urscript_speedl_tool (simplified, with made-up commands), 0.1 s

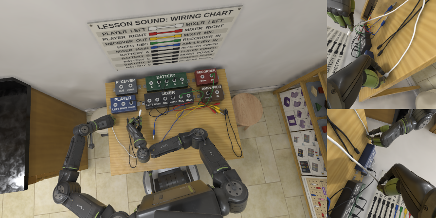R -141 1001 164, 30 41 86, -94 -2 34, 0, tips 14 41 124, 16 53 126, 7 45 65, -10 42 58, -22 41 52. L -334 1125 162, -4 94 33, -98 3 -21, 0, tips 15 -37 124, 16 -56 125, 6 -44 74, -10 -40 66, -22 -39 59. Base. Camera 1965, 0 98 21, 100 0 0

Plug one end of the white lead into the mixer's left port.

right: speedl(in_tool([-0.123, -0.008, 0.255, 0.16, 0.07, 0.02]), a=5)
right: rq_move(255)
right: set_thumb([0.000, 0.000, 0.000])
right: set_index([0.000, 0.000, 0.000])
right: set_middle([0.000, 0.000, 0.000])
right: set_ring([0.000, 0.000, 0.000])
right: set_little([0.000, 0.000, 0.000])
left: speedl(in_tool([0.000, 0.000, 0.000, 0.00, 0.00, 0.00]), a=5)
left: rq_move(255)
left: set_thumb([0.000, 0.000, 0.000])
left: set_index([0.000, 0.000, 0.000])
left: set_middle([0.000, 0.000, 0.000])
left: set_ring([0.000, 0.000, 0.000])
left: set_little([0.000, 0.000, 0.000])
set_base([0.000, 0.000, 0.00])
